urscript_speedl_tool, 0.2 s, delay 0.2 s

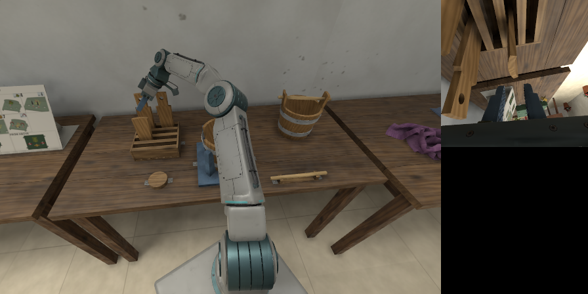R -342 440 681, -62 76 -17, 13 -12 -98, 27. Base. Camera 677, 0 71 70, 100 0 0

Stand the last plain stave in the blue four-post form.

speedl(in_tool([0.003, 0.002, 0.002, 0.00, 0.00, 0.00]), a=5)
rq_move(192)
set_base([0.000, 0.000, 0.00])
